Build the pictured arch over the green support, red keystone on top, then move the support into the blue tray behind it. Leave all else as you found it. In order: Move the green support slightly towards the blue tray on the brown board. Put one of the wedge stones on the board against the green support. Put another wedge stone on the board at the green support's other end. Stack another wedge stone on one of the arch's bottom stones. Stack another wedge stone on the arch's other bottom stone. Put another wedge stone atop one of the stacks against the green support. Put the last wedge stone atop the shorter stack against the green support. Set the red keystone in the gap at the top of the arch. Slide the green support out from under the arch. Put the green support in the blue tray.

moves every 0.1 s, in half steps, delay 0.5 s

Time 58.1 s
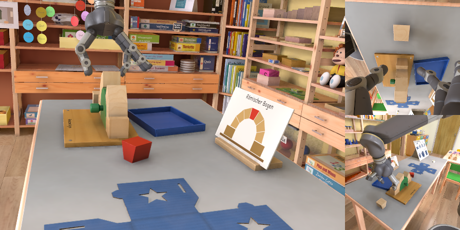C516 R453545515509595470596500527073t500451676i530624658m500548678r470621660e389439464

hold
hold
hold
R501516499t500504500m500496500
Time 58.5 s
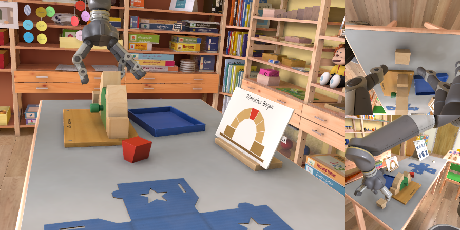C516 R447555529509595470596500528073t500451676i530624657m500548678r470625656e391447475

R501532499500502500500t500505500m500495500
R501540499t500505500m500495500
R500538500t500505500m500495500
R500532500t500505500m500495500
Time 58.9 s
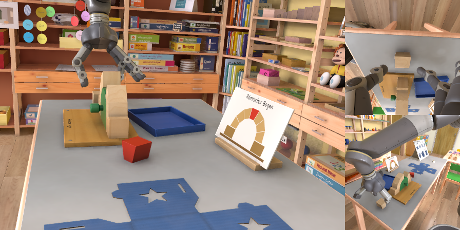C516 R447556529509595470596500528073t500451676i530624657m500548678r470625656e391449476

R500522500t500505500m500495500
R500512497501502501500t500505500m500494500
Rt500505500m500494500
Rt500505500m500494500
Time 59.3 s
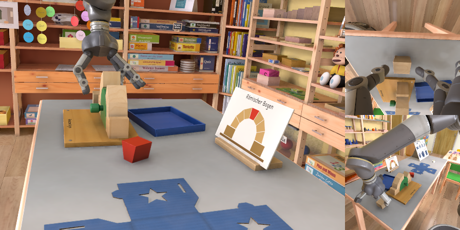C516 R447563529508595470596500527065t500455676i530624657m500543678r470625656e392451477

Rt500505500m500494500
Rt500505500m500494500
Rt500505500m500494500
Rt500501500m500498499
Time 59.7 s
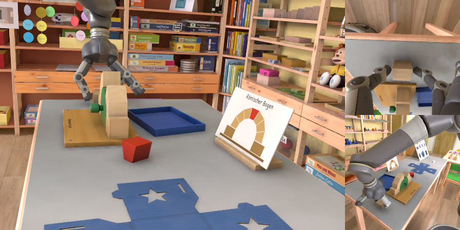C516 R447568529508595470596501526053t500460676i530624657m500537678r470625656e394453479

Rt500508498i500497503m500486496r500497503
R500498500t500516495i500493506m500474490r500493506
R504482490t500522492i500493506m500466486r500493506
R508464477t500522493i500492506r500492506
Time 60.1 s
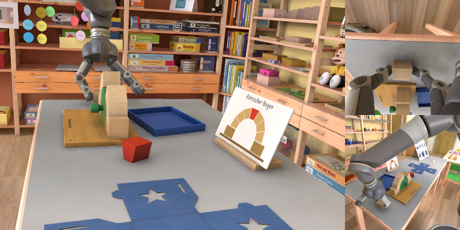C516 R447568529508595470596501526042t500465676i530624657m500531679r470625656e394453478

R516448457t500522493i500492506m500467487r500492506
R522436440504500501500i500492506r500492506
R524430429509500503500i500492505r500492505
R527430426513500504500i500492505r500492505
R527432426514500505500i500492505r500492505
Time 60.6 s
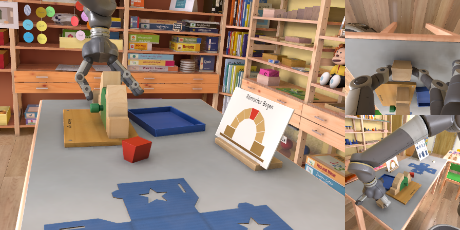C516 R448566528508595470596501527039t500466675i530619662m500529678r470620661e394452478

R527434423516500507500i500492505r500492505
R524434423517500505500
R524434423517500505500
R523434422516500507500
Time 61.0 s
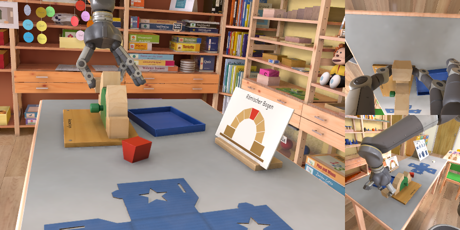C516 R452553516507596474596500527038t500467675i530610669m500529678r470610668e391442466

R524442418516500507500
R523464411517500505500
R523492408517500505500
R526526416516500507500
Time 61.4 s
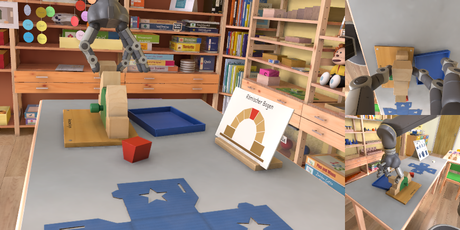C516 R458538500503599487596500527038t500467675i530600674m500529678r470601674e387431449

R523554430514502505500
R516562454511502505500
R510550476509500503500
R504528490
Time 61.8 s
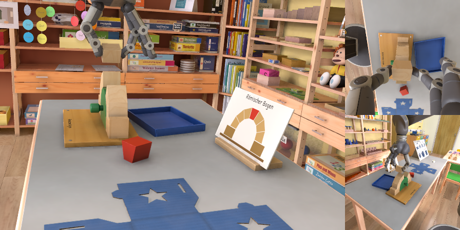C516 R463526481499600500596501528038t500467675i530599675m500529678r470600675e381426436

R500508497
hold
R500500500500500500500
R500500500
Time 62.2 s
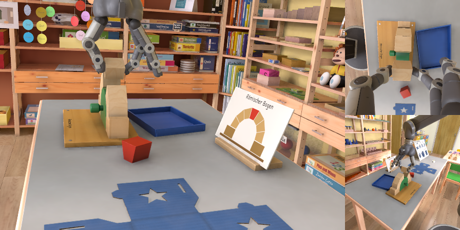C516 R467536467495599511596502527038t500467675i530599675m500529678r470600675e385426431

R500500500
R500510500
R500522500
R500522500
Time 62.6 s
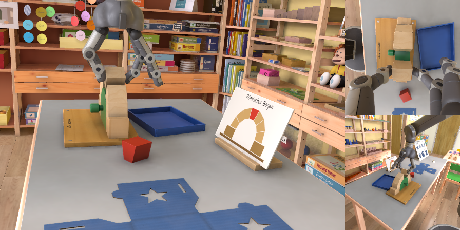C516 R468539465495599513596501528038t500467675i530599675m500529678r470600675e387427430

R500514500501500499500
R500506500
hold
hold
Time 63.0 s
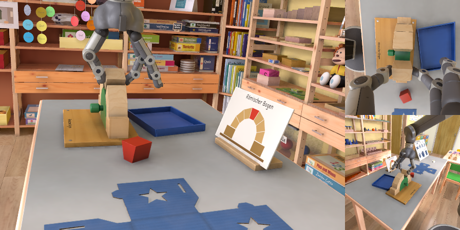C516 R468541465495599513596502528038t500467675i530599675m500529678r470600675e387427430

R499502499t500511497m500482495
R499504499t500501500m500499500
Rt500498500m500501500
Rt500497500m500502500
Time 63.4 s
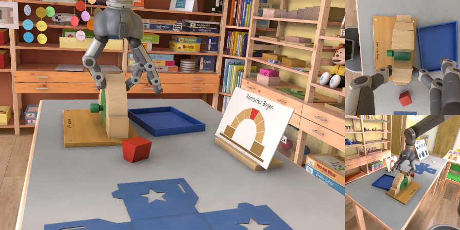C516 R468544465495599514596501528038t500467675i530599675m500529678r470600675e388428430

Rt500496500m500503500
R500500500t500492500i500507496m500509500r500507496
R500490500t500485501i500514491m500517500r500514491
R501478496t500488501i500519487m500514500r500519487
R508464480499494501500t500492500m500508500r500516488
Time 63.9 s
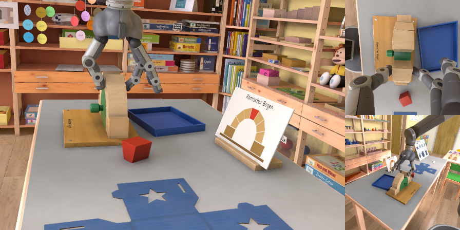C516 R468544465495599514596501528042t500465675i530599675m500531678r470600675e388428430

R518458462497488500500i500512491r500511491
R527474443494478497500i500507494r500507494
R533498429493470496500i500505496
R533520426491466497500
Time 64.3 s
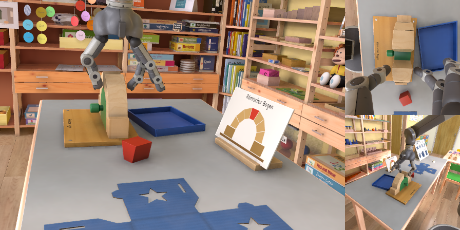C516 R468543465495599514596501528064t500455676i530608670m500543678r470609669e388428430

R533532426491466494500i500504496
R531538430491466494500i500502498
R529542433493468493500
R530550432493472493500i500503497
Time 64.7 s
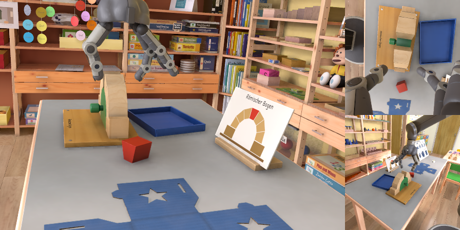C516 R472536455495599510592501540073t500450676i530622659m500547678r470623658e387427428

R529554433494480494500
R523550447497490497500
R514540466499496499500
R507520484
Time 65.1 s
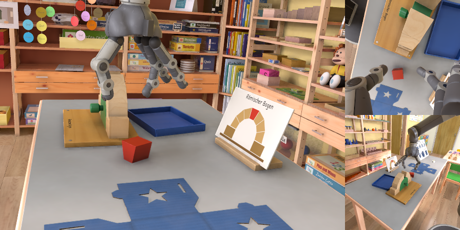C516 R480543439497600503578501563074t500450676i530623659m500547678r470624657e393430425

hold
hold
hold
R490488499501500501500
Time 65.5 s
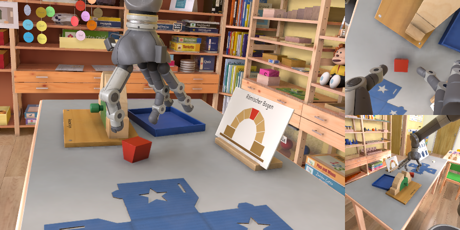C516 R485555426499600500569501572074t500450676i530623659m500547678r470624657e401434421

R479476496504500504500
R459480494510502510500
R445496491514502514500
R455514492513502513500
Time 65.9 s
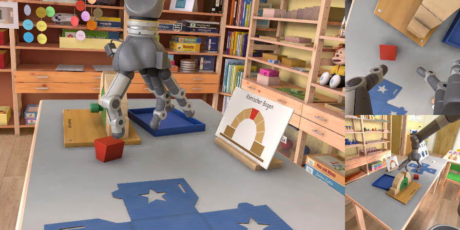C516 R486556425499600500569501572074t500450676i530623659m500547678r470624657e402435420

R473524493509502511500
R490518499504502507500
R497506500
hold
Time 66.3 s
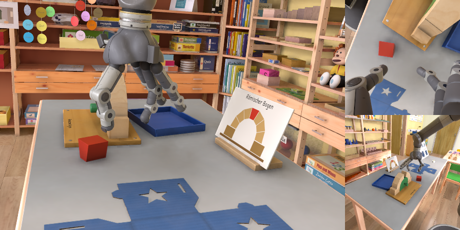C516 R479553424495600505569500572074t500450676i530623659m500547678r470624657e399433418

hold
R494486497503502503500
R486476495506504506500
R470482491510508510500
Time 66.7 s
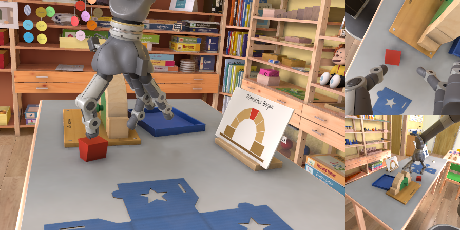C516 R474556423489599511570500571074t500450676i530623659m500547678r470624657e399433415

R459498488513510513500
R469514489513510513500
R484522493510508510500
R496516499
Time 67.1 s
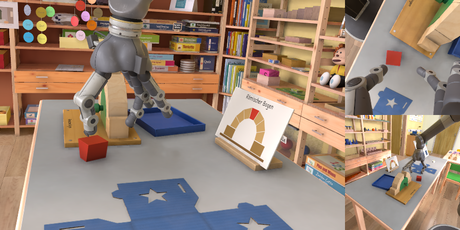C516 R472554423487598512571500570074t500450676i530623659m500547678r470624657e398433415

hold
hold
hold
R501516499t500504500i500502498m500496500
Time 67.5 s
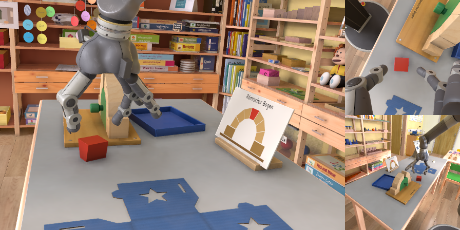C516 R465555421481596522576500565074t500450676i530623659m500547678r470624657e397433412

R500534497t500505500m500495500
R499542499503500500500t500505500m500495500
R500540500t500505500m500495500
R500532500t500505500m500495500
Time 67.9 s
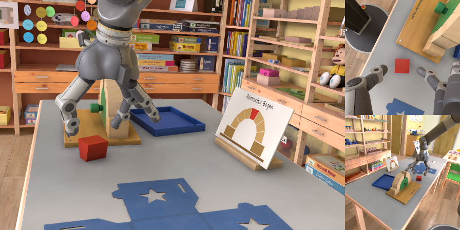C516 R465556421480595523576501565074t500450676i530623659m500547678r470624657e398434411

R500522500t500505500m500495500
R500510500t500505500m500495500
Rt500505500m500494500
Rt500505500m500494500
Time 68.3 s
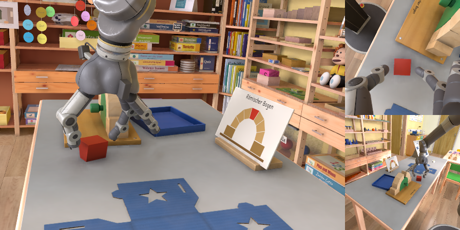C516 R465563421480595524576500565065t500454676i530622660m500543678r470624657e401436410

Rt500505500m500494500
Rt500505500m500494500
Rt500505500m500494500
Rt500501500m500499500
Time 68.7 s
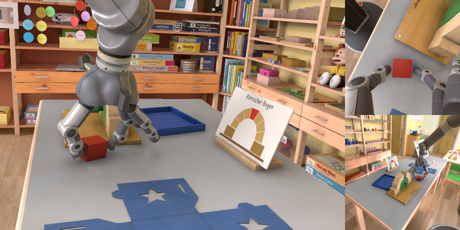C516 R465567421480595524576500565054t500459676i530622660m500537678r470624657e404438409

Rt500508498i500501499m500487496r500498502
R500498500t500516495i500498502m500475490r500493506
R500482500500502500500t500523493i500494505m500466486
R500460503500504500500t500522493i500492506m500468487r500492506
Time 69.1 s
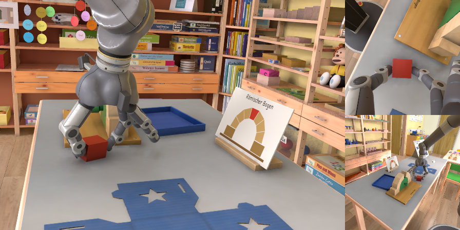C516 R465567421480595524576500565042t500465676i530622660m500530679r470624657e404438409

R500434514500512500500t500523493i500492506m500467487r500492506
R500416528500522500500t500522493i500493505r500492506
R501416545500528500500i500493505r500492505
R500424561500530500500i500494504r500492505
R497432572501532501500i500497502r500492505
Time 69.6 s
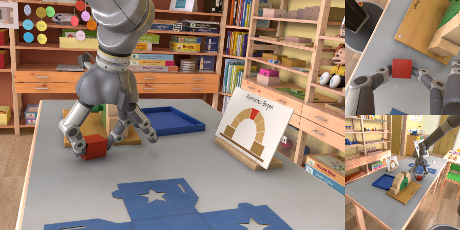C516 R465566421480595524577500564039t500466676i530619662m500528677r470619662e403437409

R494438578501532501500r500492505
R493442582501524501500
R490446585500514500500
R490452588500508500500
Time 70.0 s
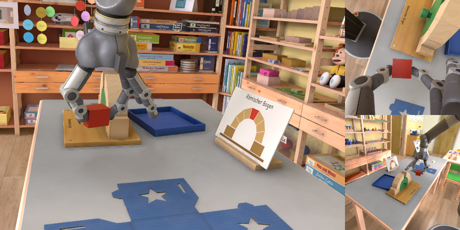C516 R466549427484595527585499552038t500466675i530610669m500528677r470610669e393430413

R494460589
R507482590i500499500
R515508582
R514530555i500498501
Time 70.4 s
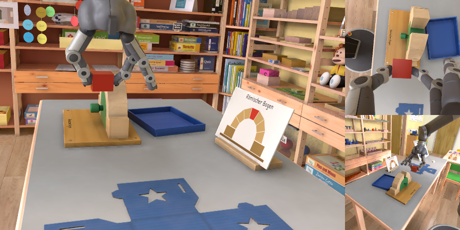C516 R465535444490595530595500531038t500466675i530606671m500528677r470600674e383425419

R509540525i500495502
R504526507
Ri500495502
R500500497i500495502
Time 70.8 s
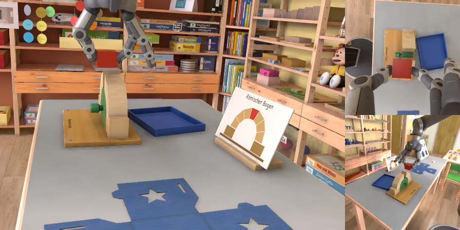C516 R464527464492595530596500528038t500466675i530606671m500528677r470599675e380424424

R500500497i500495502
hold
hold
R499514499
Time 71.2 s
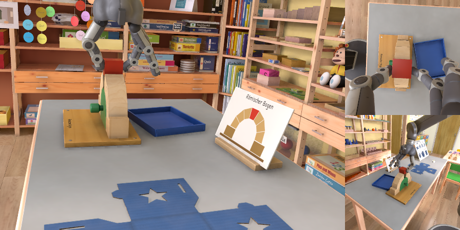C516 R466534472491595530596500528038t500466675i530601674m500528677r470599675e386426426

R499528499500498500500
R501528499
R500520500
R500512500
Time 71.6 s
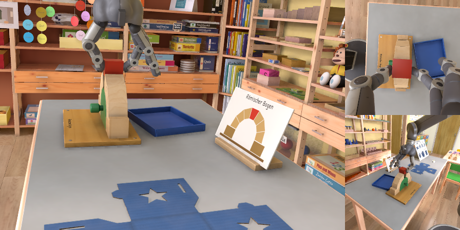C516 R466534472491595530596500528038t500466675i530596676m500528677r470599675e386426426

R500508500
R500506500
R500506500
R500508500
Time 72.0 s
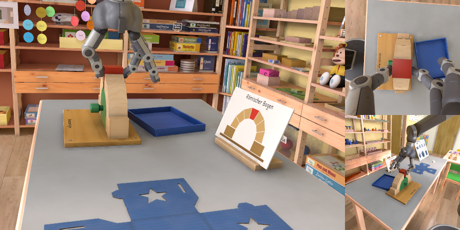C516 R466538472491595530596500529038t500466675i530595676m500528677r470599675e388427426

R500508500
hold
hold
hold
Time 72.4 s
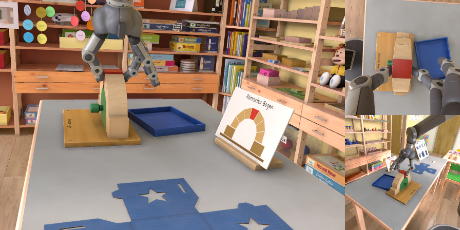C516 R466540472491595530596500529038t500466675i530595676m500528677r470599675e389428426

Rt500511497m500483495
Rt500499500m500499500
Rt500498500m500501500
Rt500497500m500502500
R500500500t500497500m500503500
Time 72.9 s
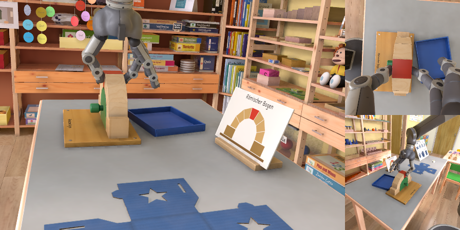C516 R466541471491595530596500529039t500466675i530595676m500529678r470599675e389428426

R500498500t500492500i500508496m500509500r500507496
R500488500i500519490m500510500r500514491
R499478501499496499500t500496500i500520488m500507500r500519487
R496468504496486499500i500518488r500517488
R492460509493478499500i500512491r500512491
R486464509491470497500i500508493r500506494
R482474507490466496500i500504496r500503497
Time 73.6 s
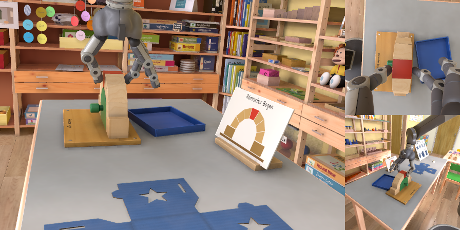C516 R466541472491595530596500529052t500460675i530599674m500536678r470603673e389428426

R479484505490466496500r500502498
R477488503490466493500i500502498r500503497
R475494503490466493500
R472500503491466494500r500505496
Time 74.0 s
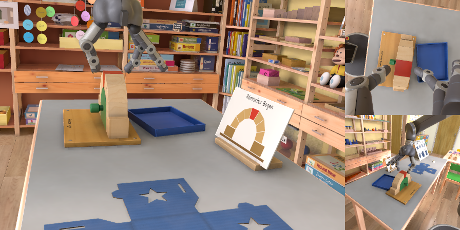C516 R465534473489596525591500541059t500458675i530621660m500540678r470623659e387427427

R473504499493468493500r500503497
R475504498493468490500r500504496
R473508499491466492500
R475512500493466493500
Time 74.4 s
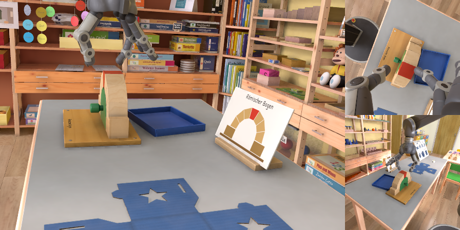C516 R460530473489598515577499563059t500458675i530624657m500540678r470621661e383425428

R477514498494466492500
R477516495496466490500
R480518495497468489500
R484522493497468489500
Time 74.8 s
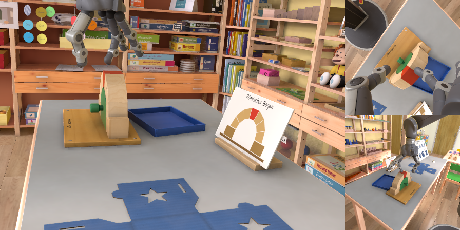C516 R454531473492599506558499581059t500458675i530624657m500540678r470624658e378424429

R487522493497466489500
R489524495497466489500
R493524493498468490500
R496526493498468490500
